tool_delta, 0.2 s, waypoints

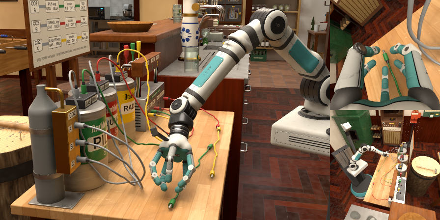R 15 491 992, -17 63 -76, 14 78 62, 49, tips 0 -33 147, 31 -10 147, 19 26 147, -19 27 147, -31 -10 147. Base. Camera 547, 0 27 96, 100 0 0

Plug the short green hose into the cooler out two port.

R500493495500500500501t500500500i500500500m500500500r501501501l500500500 B500500500
